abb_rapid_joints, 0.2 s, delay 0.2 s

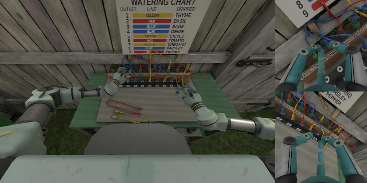R joints 46 72 -92 134 -18 -73 -144, 480 -301 163, 97 10 -22, 10 -99 1, 17, tips 0 -34 147, 8 3 147, -6 3 146. L joints 63 35 -98 97 -21 -58 -145, 667 94 159, 94 -33 -8, -34 -94 -3, 17, tips 0 34 147, 7 -4 147, -7 -3 146. Torso joints 426. Base. Head 0 53. Camera 100 -1 633, 60 0 -80, 0 -100 0
T_ROB_R: MoveAbsJ [45.7,72.1,-91.8,134.1,-18.2,-72.8,-144.0], vmax, fine, tool0;
T_ROB_R: g_MoveTo 17.0;
T_ROB_R: Set_thumb [0.0,-33.8,146.6];
T_ROB_R: Set_index [7.8,3.5,147.2];
T_ROB_R: Set_middle [-6.4,3.2,146.2];
T_ROB_L: MoveAbsJ [63.3,35.1,-97.9,97.1,-21.4,-57.7,-144.6], vmax, fine, tool0;
T_ROB_L: g_MoveTo 17.0;
T_ROB_L: Set_thumb [0.0,33.7,146.5];
T_ROB_L: Set_index [7.4,-3.9,146.8];
T_ROB_L: Set_middle [-6.9,-3.0,146.4];
Set_torso [426.0];
Set_base [0.0,0.0,0.0];
Set_head [-0.1,52.8];

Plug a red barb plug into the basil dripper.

T_ROB_R: MoveAbsJ [45.8,72.1,-91.7,134.1,-18.0,-72.8,-144.1], vmax, fine, tool0;
T_ROB_R: g_MoveTo 15.7;
T_ROB_R: Set_index [7.3,4.3,147.0];
T_ROB_R: Set_middle [-5.1,2.9,145.5];
T_ROB_L: MoveAbsJ [62.4,46.8,-99.5,114.7,-23.5,-58.0,-142.4], vmax, fine, tool0;
T_ROB_L: g_MoveTo 15.6;
T_ROB_L: Set_thumb [0.0,32.7,146.7];
T_ROB_L: Set_index [7.1,-4.4,147.2];
T_ROB_L: Set_middle [-5.0,-2.6,145.0];
Set_base [0.0,0.2,0.0];
Set_head [0.0,52.7];
